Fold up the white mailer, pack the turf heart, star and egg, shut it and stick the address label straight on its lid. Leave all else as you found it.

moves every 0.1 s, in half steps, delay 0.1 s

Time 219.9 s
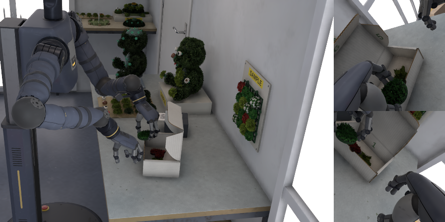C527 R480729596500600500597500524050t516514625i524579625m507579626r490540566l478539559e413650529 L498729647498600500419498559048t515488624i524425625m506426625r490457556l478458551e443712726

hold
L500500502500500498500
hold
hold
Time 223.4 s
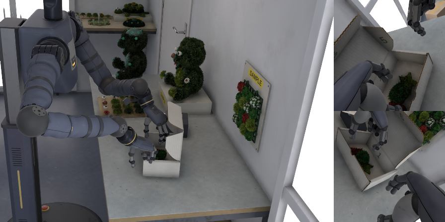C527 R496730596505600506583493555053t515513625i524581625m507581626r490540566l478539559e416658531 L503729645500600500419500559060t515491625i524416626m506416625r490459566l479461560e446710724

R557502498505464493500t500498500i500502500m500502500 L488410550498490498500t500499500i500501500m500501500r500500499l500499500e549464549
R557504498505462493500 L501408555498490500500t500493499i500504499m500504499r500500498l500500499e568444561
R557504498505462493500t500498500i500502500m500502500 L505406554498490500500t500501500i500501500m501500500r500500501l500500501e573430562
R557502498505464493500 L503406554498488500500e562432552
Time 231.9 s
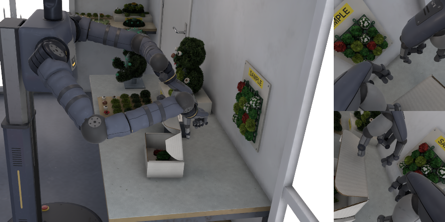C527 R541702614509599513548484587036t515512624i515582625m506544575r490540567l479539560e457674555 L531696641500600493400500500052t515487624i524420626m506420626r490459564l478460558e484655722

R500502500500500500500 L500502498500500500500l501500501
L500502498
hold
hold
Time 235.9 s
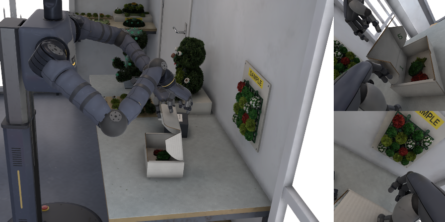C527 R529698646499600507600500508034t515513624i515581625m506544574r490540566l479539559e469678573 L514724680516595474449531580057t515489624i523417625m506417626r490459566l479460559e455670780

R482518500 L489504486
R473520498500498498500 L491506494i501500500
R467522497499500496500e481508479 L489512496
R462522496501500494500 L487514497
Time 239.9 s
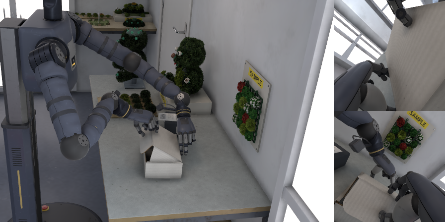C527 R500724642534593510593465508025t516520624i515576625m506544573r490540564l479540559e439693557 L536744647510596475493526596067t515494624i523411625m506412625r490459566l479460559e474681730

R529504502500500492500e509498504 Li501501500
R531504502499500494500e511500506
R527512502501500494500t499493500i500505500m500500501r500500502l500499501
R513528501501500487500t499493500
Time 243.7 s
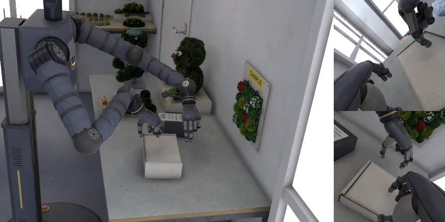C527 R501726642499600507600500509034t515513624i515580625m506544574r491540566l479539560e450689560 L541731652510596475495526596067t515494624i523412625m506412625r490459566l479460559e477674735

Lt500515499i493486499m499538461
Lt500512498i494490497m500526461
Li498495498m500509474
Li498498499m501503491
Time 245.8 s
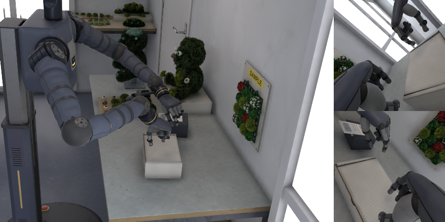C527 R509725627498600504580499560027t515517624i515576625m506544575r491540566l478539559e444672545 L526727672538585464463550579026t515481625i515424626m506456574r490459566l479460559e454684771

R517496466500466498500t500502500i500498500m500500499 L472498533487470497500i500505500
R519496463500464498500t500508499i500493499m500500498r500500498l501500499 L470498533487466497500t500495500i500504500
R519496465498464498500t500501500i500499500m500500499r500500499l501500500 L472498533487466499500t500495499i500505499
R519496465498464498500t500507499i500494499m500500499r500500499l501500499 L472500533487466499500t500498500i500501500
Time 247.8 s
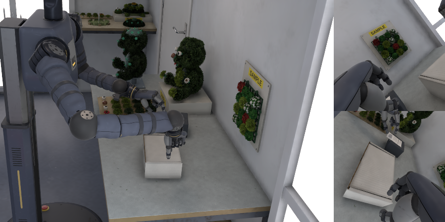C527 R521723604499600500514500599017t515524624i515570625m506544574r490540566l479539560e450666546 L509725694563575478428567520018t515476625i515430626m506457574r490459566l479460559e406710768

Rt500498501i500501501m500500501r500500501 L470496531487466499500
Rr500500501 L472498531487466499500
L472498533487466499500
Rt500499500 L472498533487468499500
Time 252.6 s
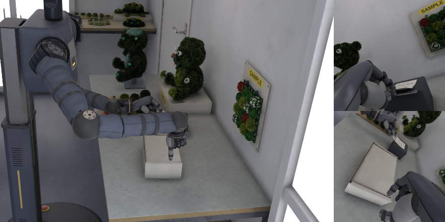C527 R523723603500600500508500600019t515523625i515571626m506543575r490540566l479539559e452667547 L511733710582557500446577466000t516458623i520449625m507456564r490459557l478459552e387720740

R525502570500490500500 L498442500
R532502581500488500500 L500432502
R534502585500488500500 L502428498t506487495i502513494r499499499
R534500585500488500500 L504430491502498498500e517504492
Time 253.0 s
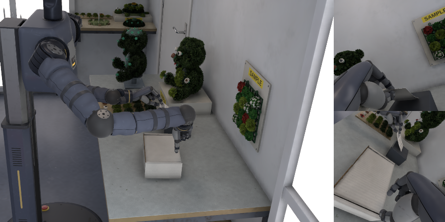C527 R529723620500600500499500600019t515523625i515571626m506543575r490540566l479539559e462670557 L510720710582558500446577466000t513458623i517449624m507455562r490458556l478458551e386720740

R532500583500488500500 L513450465502488489500e539510473
R534502583500490498500 L523478436503478483500e562514454
R534504583500490498500 L528502420504474481500e583514450
R534502583500488500500 L529516416504474481500e596508453
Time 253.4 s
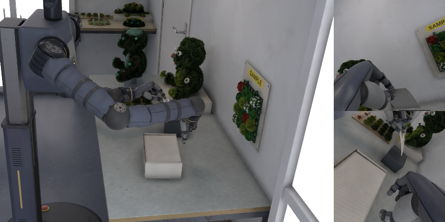C527 R536723638500600500491500600019t515523625i515571626m506543575r490540566l479539559e473671573 L513711700586550511457582461000t514458623i517449624m507455562r489458556l478458551e394722734

R532500583500488500500 L530520418504474479500e595500439
R532500583500488498500 L528520422504474479500e590490424
R528500574500490498500 L526518429504476483500t507487495r500499500e587482430
R523500561500492500500 L520516441503480487500e580478444
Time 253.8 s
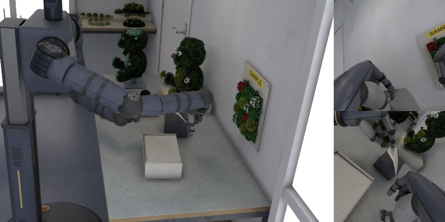C527 R543724657500600500482500598019t515523625i515571626m506543575r490540566l479539559e482669593 L520715683589535530479588458000t514458623i517449624m507455562r489458556l478458551e415722720

R515500534 L511510467501490494500e546484468
R504500511500498498500
L498500502500500500500
hold
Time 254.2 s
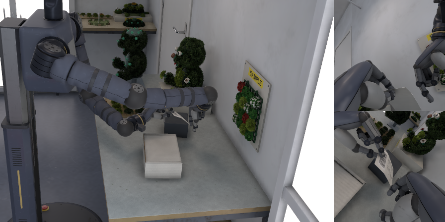C527 R546724663500600500478500598019t515523625i515571626m506543575r490540566l479539559e485666606 L522716677588531536486589457000t514458623i517449624m507455562r490457556l478458551e426719712

hold
L502502500
hold
B499500496
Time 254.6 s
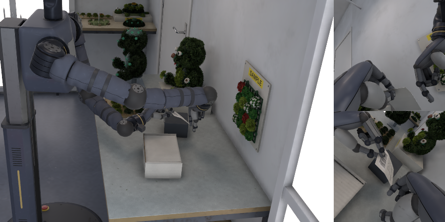C527 R546724663500600500479500598019t515523625i515571626m506543575r490540566l479539559e485667605 L522716677588531536486589457000t514458623i517449624m507455562r490457556l478458551e426719713

B495500483
B489500465
R497498495 Lt508487495i502512495 B485501449
L494496493 B483501440
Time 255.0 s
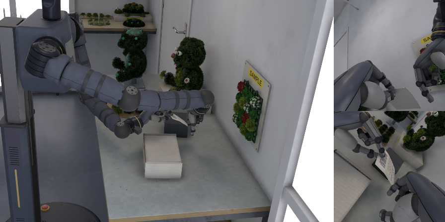C527 R542724652500600500485500599019t515523625i515571626m506543575r490540566l479539559e479667601 L520717668590531530483589458000t514458623i517449624m507455562r490457556l478458551e426719710

R496498495 B482501438
B482501442
B485501452
B490500467
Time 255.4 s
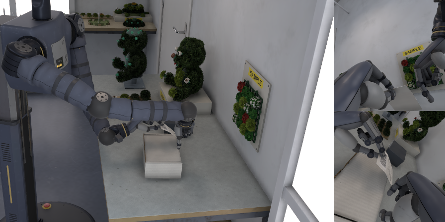C527 R528724623500600500504500600019t515523625i515571626m506543575r490540566l479539559e458667585 L509716643594531513476589462000t515458623i517449625m507455562r490457556l478458551e426719703

R502500504 L502502504 B496500485
R506502506 L505504504
hold
hold
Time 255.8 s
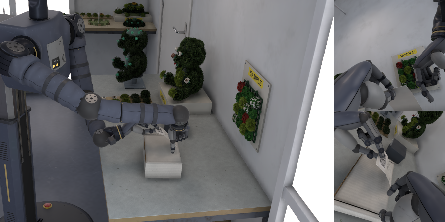C527 R525724618500600500508500600019t515523625i515571626m506543575r490540566l479539559e450667580 L507716638595531508474589463000t515458623i517449625m507455562r490457556l478458551e425719700

hold
hold
L500498500
hold
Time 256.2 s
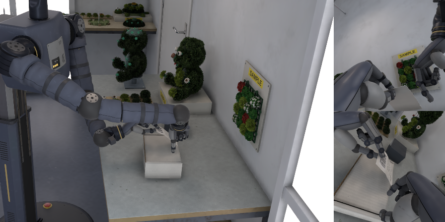C527 R525724618500600500508500600019t515523625i515571626m506543575r490540566l479539559e450667581 L507716639595531509474589463000t515458623i517449625m507455562r490457556l478458551e425719700

hold
hold
L495518498501500497500e512498500
L493536499501500493500e521494500
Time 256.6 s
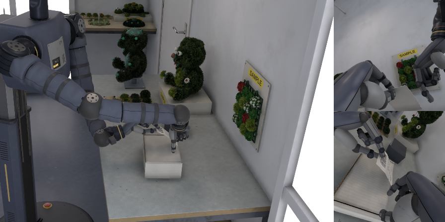C527 R525724618500600500508500600019t515523625i515571626m506543575r490540566l479539559e450667581 L507717639595530509475589463000t515458623i517449625m507455562r490457556l478458551e425719701

L493542499501500493500e524492498
L492540498500500496500e522492495
L487536498501500497500e517494493
L486532499e512494493
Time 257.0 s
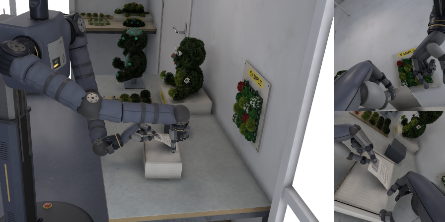C527 R525724618500600500508500600019t515523625i515571626m506543575r490540566l479539559e450667581 L505726638596526509479591464000t515458623i517449625m507455562r490457556l478458551e430717700

L486530499e510496492
L486528499e510496492
L490518499
hold
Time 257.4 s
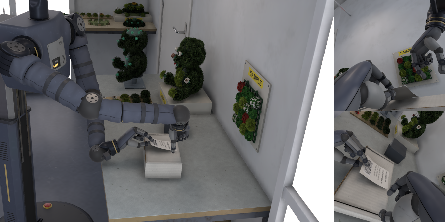C527 R525724618500600500508500600019t515523625i515571626m506543575r490540566l479539559e450667581 L502732638596525509479591464000t515458623i517449625m507455562r490457556l478458551e432716698

hold
Lt508487495
L501496502
L506482503500504500500e517498518
L512466505500508500500e526498531
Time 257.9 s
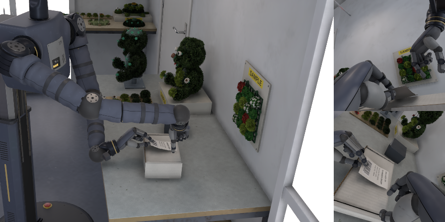C527 R525724618500600500508500600019t515523625i515571626m506543575r490540566l479539559e450667581 L502732638596526509479591464000t515458623i517449625m507455562r490457556l478458551e432716698

L515466506500508500500
L510476506500510500500
L499500503
L489522501
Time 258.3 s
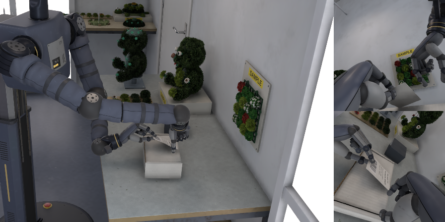C527 R525724618500600500508500600019t515523625i515571626m506543575r490540566l479539559e450667581 L504725639597526502477591465000t517459623i517449625m507455562r490457556l478458551e437716705

L486532499
L488532500
L494520501
L498506501t502487495
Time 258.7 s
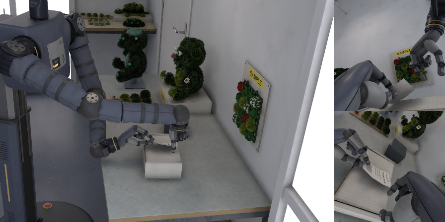C527 R525724618500600500508500600019t515523625i515571626m506543575r490540566l479539559e450667581 L502731639597526502476591465000t519458623i517449625m507455562r490457556l478458551e435716704

hold
hold
L500498500510502501500
L498498501521506500500t500488495i502513494
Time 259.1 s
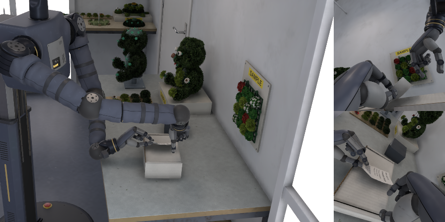C527 R525724618500600500508500600019t515523625i515571626m506543575r490540566l479539559e450667581 L502732639597526502476591465000t520458623i517448625m507455562r490457556l478458551e434717704

L499500503523506501500
L501500502523506501500
L501498502523506501500
L498498501523506501500
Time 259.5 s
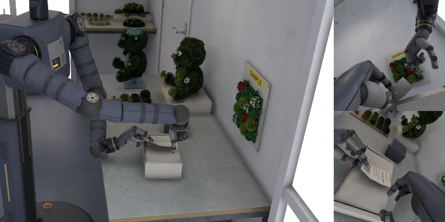C527 R525724618500600500508500600019t515523625i515571626m506543575r490540566l479539559e450667581 L502732639597526502475595482000t519458623i517448624m507455562r490457556l478458551e436717709

L498500501523508501500t499488495i503514494
L501500502523508501500
L501500502523506501500
L499500503522506499500
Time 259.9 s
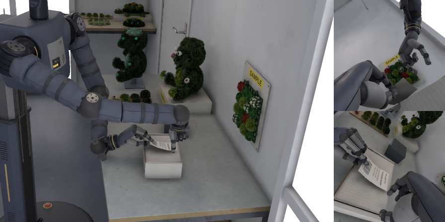C527 R525724618500600500508500600019t515523625i515571626m506543575r490540566l479539559e450667581 L502732639596526502474596501000t520458623i519448625m507455562r490457556l478458551e438716714

L498500501513504499500
L500500500t497488496i499515493
hold
hold
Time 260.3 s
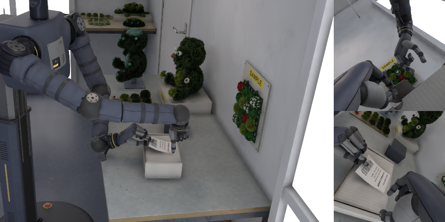C527 R525724618500600500508500600019t515523625i515571626m506543575r490540566l479539559e450667581 L502732640596526502474596512000t519458623i519448625m507455562r490457556l478458551e439716718

L501500497500498500500
L499500494500494500500
L500498491500490500500
L500500491500490500500
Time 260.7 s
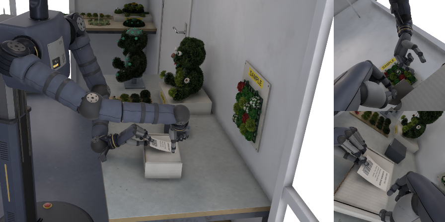C527 R525724618500600500508500600019t515523625i515571626m506543575r490540566l479539559e450667581 L502732639596526504474596511000t518458624i517448625m507455562r490457556l478458551e439716716

L500500491500492500500
L499500494500494500500
hold
hold
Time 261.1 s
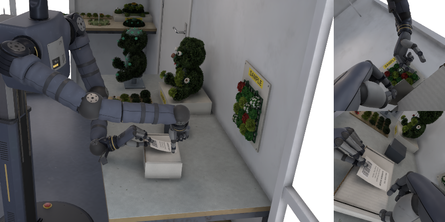C527 R525724618500600500508500600019t515523625i515571626m506543575r490540566l479539559e450667581 L502732637596526510473596509000t518458624i517448625m507455562r490457556l478458551e437716711

hold
R497506527
R495514558 L501500502500502500500
R496522583 L500500504500504500500
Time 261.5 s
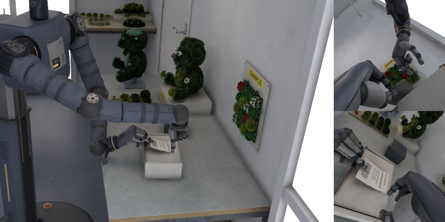C527 R525725622500600500508500600019t515523625i515571626m506543575r490540566l479539559e450667581 L502732637596526510473596509000t518458624i517448625m507455562r490457556l478458551e437716711

R494526592
R494534575 L500500504500502500500t498488495
R496534546 L499500503500504500500
R497524520 L498500501
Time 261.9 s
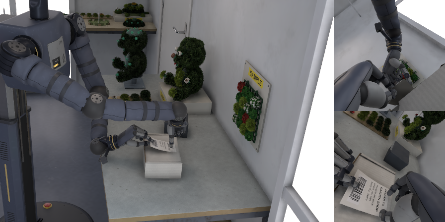C527 R523731639500600500508500600019t515523625i515571626m506543575r490540566l479539559e451671590 L502732638596526508473596510000t518458623i517448625m507455562r490457556l478458551e438716712

hold
hold
hold
R499508498
R499518498
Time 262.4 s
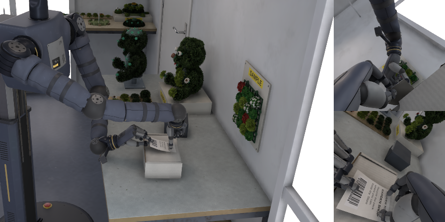C527 R523733640500600500508500600019t515523625i515571626m506543575r490540566l479539559e451673592 L502732638596526507473596510000t518458623i517448625m507455562r490457556l478458551e438716713

R501520497 Lt497488495
R501518497 Lt497491496i502512495
Ri499501500 Lt499497499i501504499
Lt500501500i500499500
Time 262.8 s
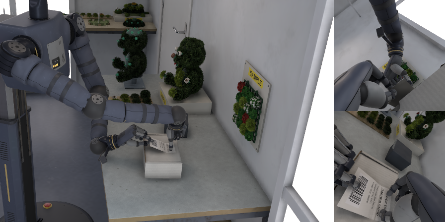C527 R523735640501600501508499600019t515523624i516570625m506543575r490540566l479539559e451673594 L502732638596526507473596510000t517459623i517448625m507455562r490457556l478458551e438716713

Lt500502500i500498500
Ri499502500 Lt500503500i499497500
Lt500504500i499495500
Lt499508500i499492500m500501505r500502503l501502502
